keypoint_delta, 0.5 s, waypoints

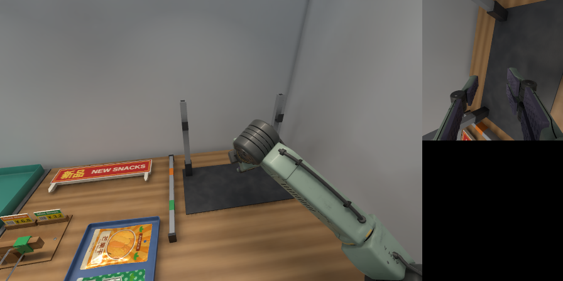R 97 395 492, 3 73 69, 30 65 -70, 45. Base. Head 9 33. Camera 1349, 0 55 84, 100 0 0

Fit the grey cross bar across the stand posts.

R436486543553584406507530371 B500500500 E501500
